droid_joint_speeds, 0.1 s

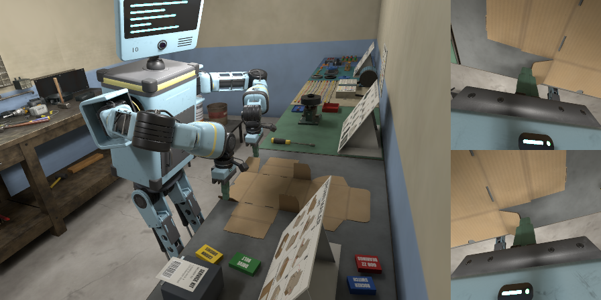R joints 111 32 -122 120 -95 68 -95, 356 -158 944, 0 -9 -100, 2 -100 9, 0. L joints 95 43 -103 122 -103 84 -98, 351 188 945, 0 10 -99, 1 -99 -10, 0. Torso joints 508. Base. Camera 780 -952 1548, -41 81 -42, 90 42 -9

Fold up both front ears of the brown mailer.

[-0.04, -0.13, 0.17, -0.05, 0.09, -0.09, 0.02, 1.00, -0.03, -0.10, 0.17, -0.05, 0.16, -0.14, -0.01, 1.00, 0.000, 0.000, 0.000, 0.00]
